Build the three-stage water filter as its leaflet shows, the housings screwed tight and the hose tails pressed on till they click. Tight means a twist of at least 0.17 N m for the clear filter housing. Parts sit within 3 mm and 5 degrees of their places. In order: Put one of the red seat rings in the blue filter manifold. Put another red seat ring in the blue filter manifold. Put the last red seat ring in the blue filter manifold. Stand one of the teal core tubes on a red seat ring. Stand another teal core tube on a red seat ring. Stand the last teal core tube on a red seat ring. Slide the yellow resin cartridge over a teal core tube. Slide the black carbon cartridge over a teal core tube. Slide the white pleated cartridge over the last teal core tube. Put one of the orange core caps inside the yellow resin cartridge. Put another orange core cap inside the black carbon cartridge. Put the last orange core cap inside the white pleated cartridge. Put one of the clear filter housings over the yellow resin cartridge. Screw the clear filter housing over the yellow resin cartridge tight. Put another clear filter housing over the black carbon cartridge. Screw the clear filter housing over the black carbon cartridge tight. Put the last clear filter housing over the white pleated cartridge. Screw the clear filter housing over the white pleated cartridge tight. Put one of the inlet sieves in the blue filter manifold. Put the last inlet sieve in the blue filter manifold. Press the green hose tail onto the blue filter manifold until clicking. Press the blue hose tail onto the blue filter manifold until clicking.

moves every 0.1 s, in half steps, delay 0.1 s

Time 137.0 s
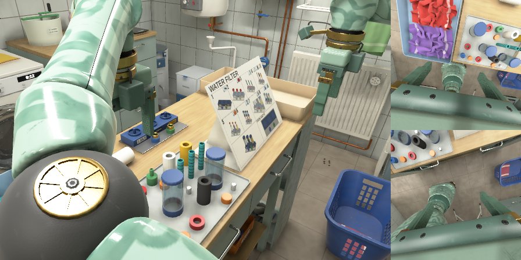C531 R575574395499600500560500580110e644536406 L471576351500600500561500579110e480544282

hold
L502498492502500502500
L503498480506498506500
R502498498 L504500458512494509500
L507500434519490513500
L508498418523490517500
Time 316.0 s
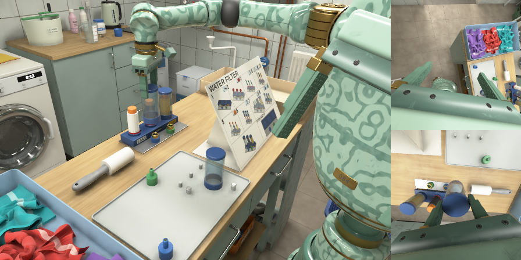C531 R467595469500600499477499403057e534540497 L529548301459591490450487585110e606512261

R513466606502470500500
R513468606502470498500
R510476596500472498500
R507498564500480500500
R503518532
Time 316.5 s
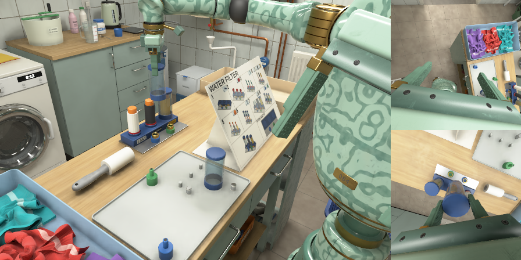C531 R470589492500600499500499400057e541539503 L529548301459591490450487585110e606512261

R502518510502496500500
R500508500
hold
hold
hold
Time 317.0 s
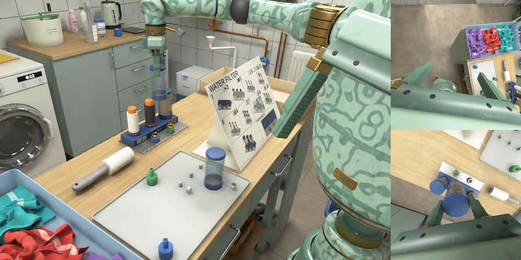C531 R470592494500600500503500400057e541540503 L529548301459591490450487585110e606512261

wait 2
R486498499498500502500
R468500499498500504500
R458504500
R458510498
R472520499
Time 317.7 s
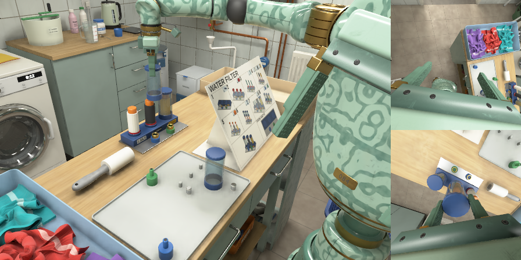C531 R462593494499600499503499400057e535540499 L529548301459591490450487585110e606512261

R490534500
R500552502
R502566500
R502576500
R500576500
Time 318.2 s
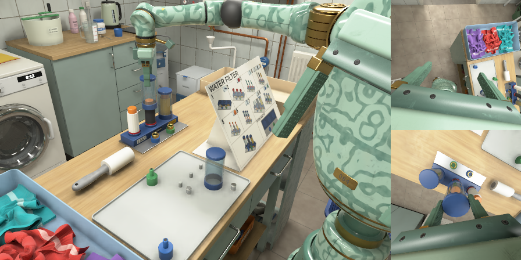C531 R461608494499600499503499400057e533544497 L529548301459591490450487585110e606512261

R500562500
R502546500
R502528500
R502514500
R502504500
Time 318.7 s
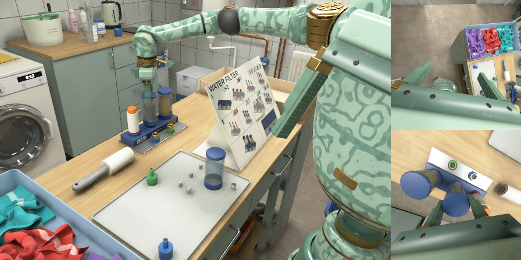C531 R461619494499600499502499400057e532548495 L529548301459591490450487585110e606512261

R500502496
hold
hold
R500502496502542502500
R500502496502584502500e498494500
R500502496502604502500
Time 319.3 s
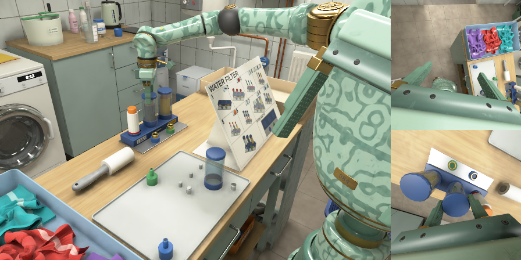C531 R461619494498600499474498403057e532547495 L529548301459591490450487585110e606512261

R500502498502606502500
R500502498502606502500
R500502498502606502500
R500502498500606500500
R500500498500604500500
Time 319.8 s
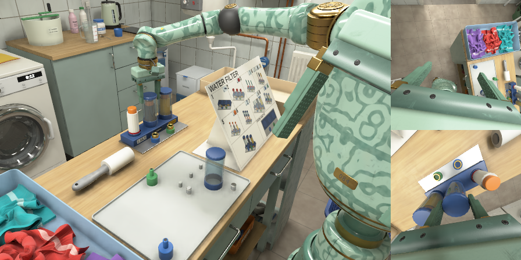C531 R460619494498600501410499456057e532548495 L529548301459591490450487585110e606512261

R500500498500606502500
R498500498500606502500
R498500500502606502500
R498500500502604502500
R498500500502606504500
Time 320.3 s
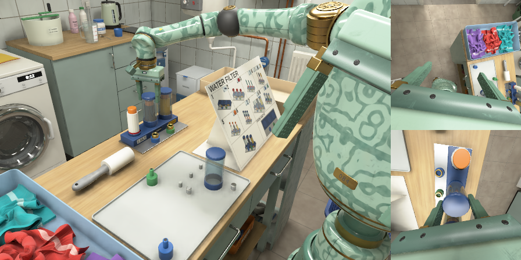C531 R460619494500600501412500548057e530549494 L529548301459591490450487585110e606511261

R498500500502606504500
R498500500502606504500
R500498500504600504500
R500498500504564504500
R500498500504524502500
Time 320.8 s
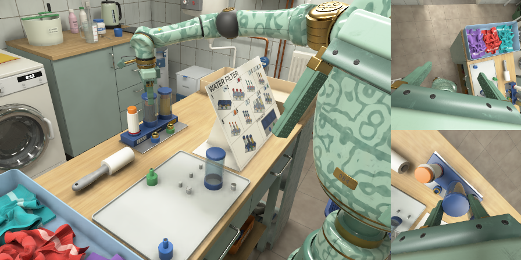C531 R460620494502600499484501599057e530550494 L529548301459591490450487585110e606512261

hold
hold
R500500500504500502511
hold
hold
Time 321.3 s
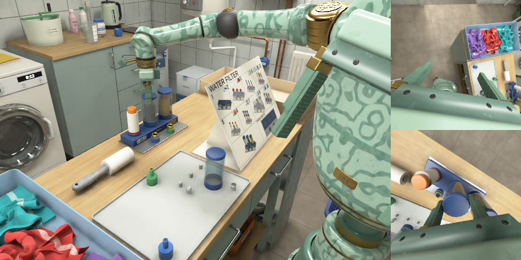C531 R460620494501600499489501599068e531550494 L529548301459591490450487585110e606511261

R500498502
R500498502502492500500
R500498502500454500500
R502498500500414498500
R502498500500392498500
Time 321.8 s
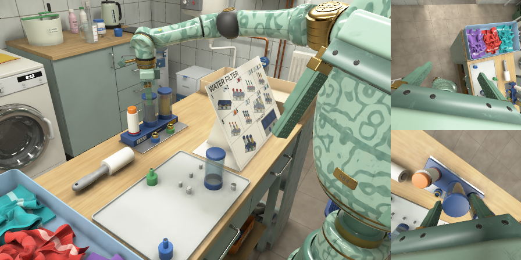C531 R460619494500600501459499591068e531550494 L529548301459591490450487585110e606512261

R502500500500388498500
R500500500498388498500e498490500
R500498500498388498500
R502498500498390498500
R502498500498388500500
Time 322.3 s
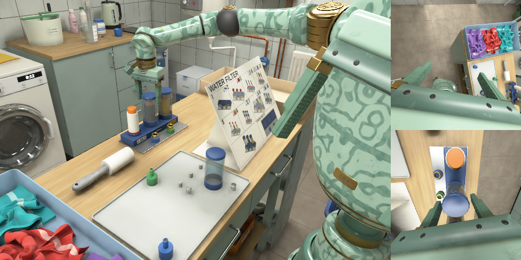C531 R460619494500600501403500523068e531548494 L529548301459591490450487585110e606512261

R502498500498388500500
R500498500500388498500
R500500500500386498500
R500500500500386498500
R502498502500386498500
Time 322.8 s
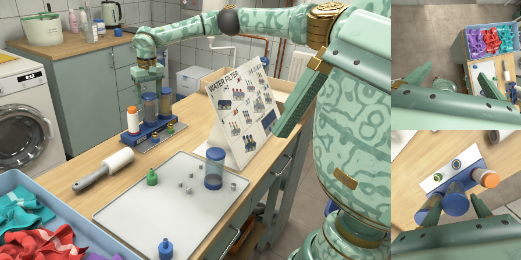C531 R460620494499600500429499430068e531548495 L529548301459591490450487585110e606512261

R502498500500388498500
R500498500498388498500
R500498500498388498500
R500498500498388498500
R502500500500388498500
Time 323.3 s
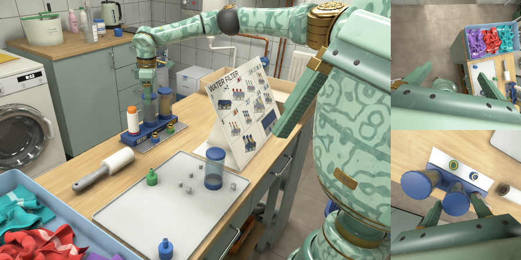C531 R460619494500600499532499405068e531547494 L529548301459591490450487585110e606512261

R502500500500386498500
R502498500500388498500
R500498500498388498500
R500498500498386498500
R500498500500386500500
